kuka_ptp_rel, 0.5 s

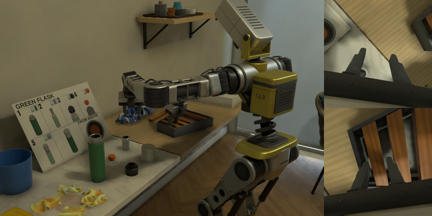R joints 73 -15 -92 77 -121 88 84, 382 166 834, 25 3 -97, 14 -99 1, 35. L joints 70 93 -72 112 -82 64 -18, 405 396 933, 35 -24 -91, -57 -82 0, 50. Torso joints 376. Base. Camera -852 1203 1491, 74 -58 -34, -62 -79 0

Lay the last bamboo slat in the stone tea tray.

R: PTP_REL {A1 1.48, A2 0.31, A3 1.39, A4 1.07, A5 1.20, A6 1.49, A7 -0.02}
R: GRIP(32.9)
L: PTP_REL {A1 -0.17, A2 -3.89, A3 0.52, A4 -0.13, A5 -2.21, A6 0.54, A7 2.68}
L: GRIP(40.1)
